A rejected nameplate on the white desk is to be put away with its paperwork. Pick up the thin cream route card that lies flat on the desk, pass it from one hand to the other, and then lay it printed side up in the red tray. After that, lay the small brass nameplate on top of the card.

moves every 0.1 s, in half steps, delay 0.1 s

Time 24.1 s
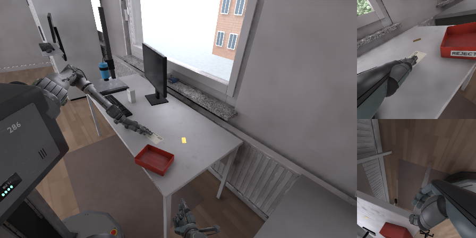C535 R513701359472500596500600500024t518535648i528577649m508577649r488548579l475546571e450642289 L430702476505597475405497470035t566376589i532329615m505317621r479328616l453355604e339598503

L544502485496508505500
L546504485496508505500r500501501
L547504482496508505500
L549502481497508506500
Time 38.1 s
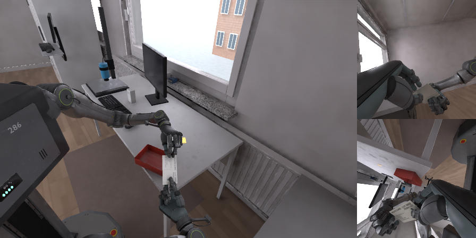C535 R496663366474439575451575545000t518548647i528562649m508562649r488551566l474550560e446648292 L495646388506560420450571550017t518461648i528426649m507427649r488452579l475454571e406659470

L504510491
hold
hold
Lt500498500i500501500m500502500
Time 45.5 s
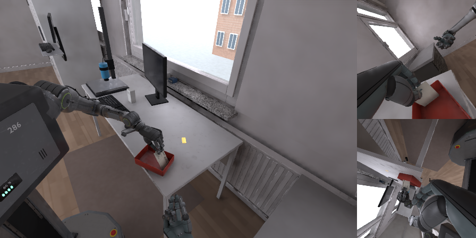C535 R505662343482440578457576548030t518532648i528580649m508580649r489548578l475546571e445652277 L478673421542588479425547547000t518452647i528437648m508439648r488449567l474450561e364645488

Lt500501500i500499500m500499500
hold
Lt500501500i500499500m500499500
Li500498500m500499500
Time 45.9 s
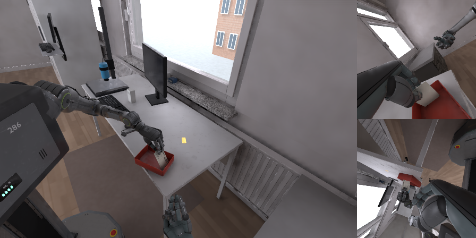C535 R505661343482440578457576548030t518532648i528580649m508580649r489548578l475546571e445652277 L478673421542588479425547547000t518454648i528436648m508438649r488449567l474450561e364645488

Lt500505500i500495500m500495500r500500501
Lt500506500i500494500m500491500r500503504l500500503
Lt500504500r500502507l501502506
Li500497501r500501504l501503507
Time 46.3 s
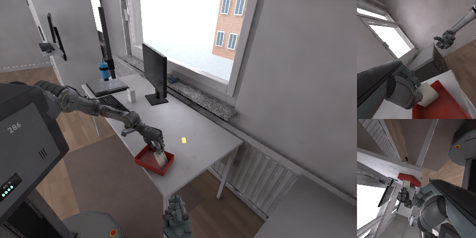C535 R505661343482440578457576548030t518532648i528580649m508580649r489548578l475546571e445652277 L478673421542588479425547547008t518458648i528432648m508433649r488450568l474450562e364645488

L499504503t500502501i500496501m499497501r500500502
L494506506499500503500t500506500i500494500m499494500r500500502l500500502
L486512508500498504500t500506500i500494500l500500502
L479518511501496506500m500496500r500500502
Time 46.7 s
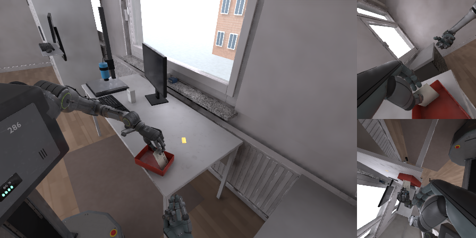C535 R505662343482440578457576548030t518532648i528580649m508580649r489548578l475546571e445652277 L478673421542588479425546547018t518462648i528426649m507426649r488451573l474453568e364644488

L474526514502496508500r500500502
L470532516503496510500r500500502l501500501
L472536515503496510500r500500502
L474540516503496510500r500500502
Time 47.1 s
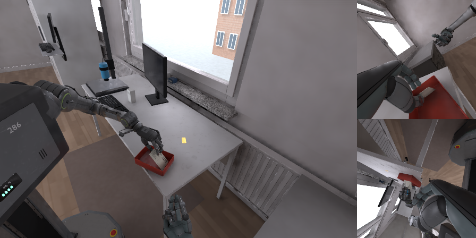C535 R505661343482440578457576548030t518532648i528580649m508580649r489548578l475546571e445652277 L473677423538590481422543545026t518466648i528422649m507422649r488451576l474453570e360643488

L478542514502496508500r500501502
L481544515502496508500
L482544512501496506500
L480540513501496506500
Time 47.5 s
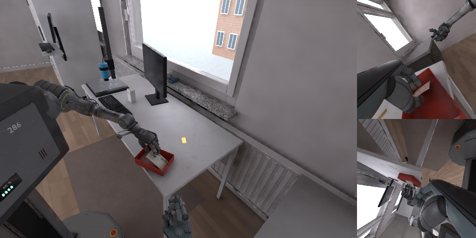C535 R505662343482440578457576548030t518532648i528580649m508580649r489548578l475546571e445652277 L468684426534593483418538544026t518466648i528422649m507422649r488452578l475453570e354644486

L480528513501498506500
L480508513
L482486512503500505500
L487464509505498509500
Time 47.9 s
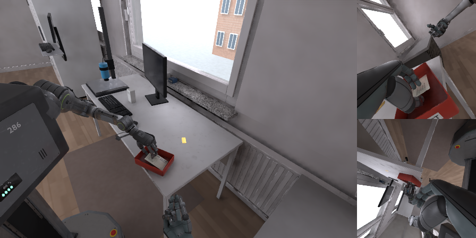C535 R505661343482440578457576548030t518532648i528580649m508580649r489548578l475546571e445652277 L464689428531594484417535543026t518466648i528422649m507422649r488452579l475453570e350644485

L494446506508500516500
L501434502512500523500
L505438502511500526500
L507452501510500522500
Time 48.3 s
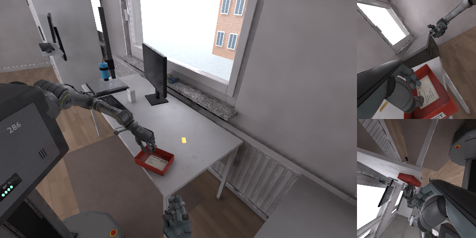C535 R505661343482440578457576548030t518532648i528580649m508580649r489548578l475546571e445652277 L462679429521597490413523544026t518466648i528422649m507422649r488452579l475453570e361629497

L504470500506500515500
L503486501504500507500
hold
hold
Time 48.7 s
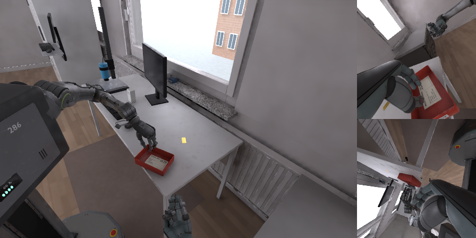C535 R505662343482440578457576548030t518532648i528580649m508580649r489548578l475546571e445652277 L462673429513599493412514545026t518466648i528422649m507422649r488452579l475453570e367625500

hold
hold
Lt500505502i500493502m500504497
Lt499519503i497478503m499518483
Lt500530502i494467501m499527460
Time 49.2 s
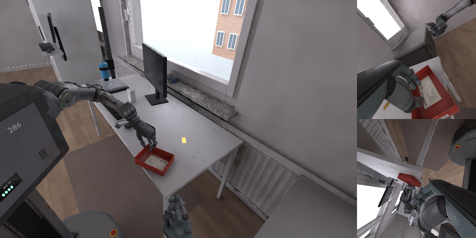C535 R505662343482440578457576548030t518532648i528580649m508580649r489548578l475546571e445652277 L462673429513599494412514545035t517474650i527412652m507430642r488452579l475453570e367625500

Lt500538498i492465497m500520454
Lt501528496i493477496m501507465
Li496489497
Lm501500494
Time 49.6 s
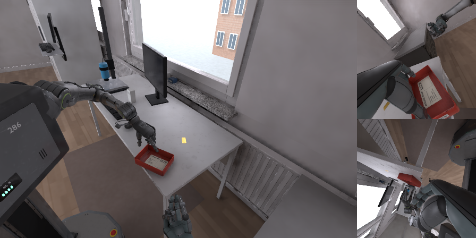C535 R505661343482440578457576548030t518532648i528580649m508580649r489548578l475546571e445652277 L462673429513599494412514545080t518512647i518377648m507450593r488452579l475453570e367625500

Lm500498495
L504502503t500498501i500502501
L511504508501498502500t500494501i500505501m500499498
L520506516501494502500t500491501i500508501
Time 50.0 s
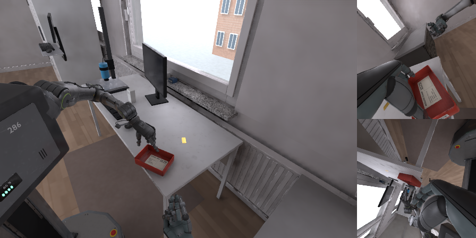C535 R505661343482440578457576548030t518532648i528580649m508580649r489548578l475546571e445652277 L462673429513599494412514545081t518512647i518378649m507448588r488452579l475453570e367625500

L537510530499490503500t500490500i500509500
L552512543500486504500t500491500i500509500
L563514550500482504500i500509500
L568516555500480504500t499497499i499510500
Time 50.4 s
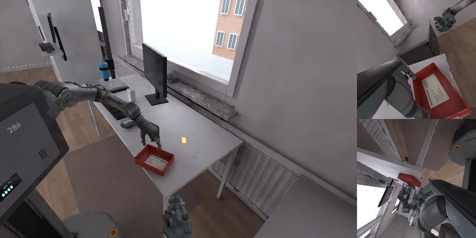C535 R505661343482440578457576548030t518532648i528580649m508580649r489548578l475546571e445652277 L468675435511599495409512539062t518499649i518391649m507448589r488452579l475453570e370625500

L569518556502480504500t499494500i499510495
L570516555503480505500t500491500i500510489
L570516555503480505500t500491497i501509484
L570516555502480504500t501490491i502509486
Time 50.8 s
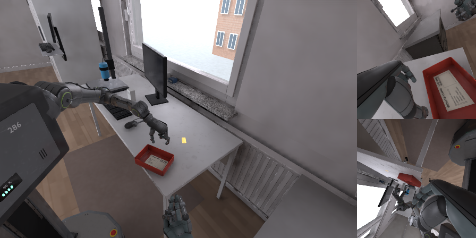C535 R505661343482440578457576548030t518532648i528580649m508580649r489548578l475546571e444652277 L481677445508600496404509527046t518491648i518406641m507448589r488452579l475453570e377628499

L569518558502480504500t501489484i501503492
L569518556502480504500t501491483i501504497
L569516556503480505500t500494490
L570516555503478505500t500497496i500503500
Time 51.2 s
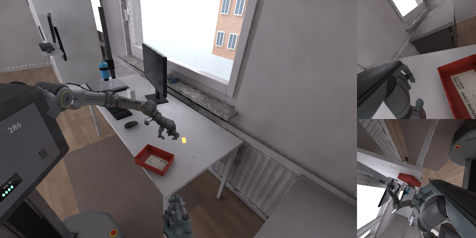C535 R505661343482440578457576548030t518532648i528580649m508580649r489548578l475546571e444652277 L494680456505600498401505513028t519477629i520414629m507448589r488452579l475453570e388634495

L571516557503478505500t500497499
L570518555502480504500
L569518556502480504500t500502501i500501500
L565522554502482504500t501499500i500500499
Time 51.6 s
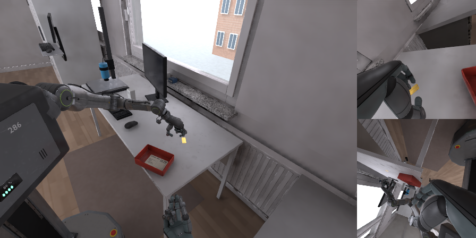C535 R505662343482440578457576548030t518532648i528580649m508580649r489548578l475546571e444652277 L507683466502600499400502501025t519475628i520415630m507448589r488452579l475453570e398638491

L557530547504484503500i500499500
L548542540503488501500i500499500
L537554530t500499500
L528560523
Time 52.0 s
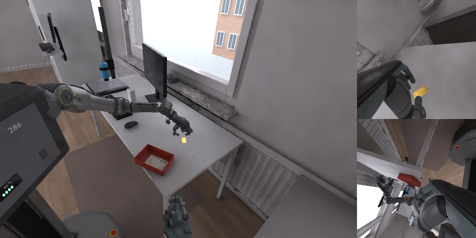C535 R505662343482440578457576548030t518532648i528580649m508580649r489548578l475546571e444652277 L515688473500600499400500493024t520474628i520415629m507448589r488452579l475453570e405641487

L519552515
L513540511
hold
hold
